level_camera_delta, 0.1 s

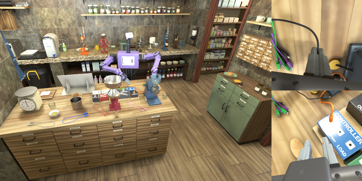R -79 1020 1837, 67 73 -12, -19 1 -98, 27. L 255 1045 1849, 0 100 0, 5 0 -100, 3. Base. Camera 1128, 1 53 85, 100 -1 0

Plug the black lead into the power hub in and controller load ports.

R500500500 L496437502501500500497 B500500500
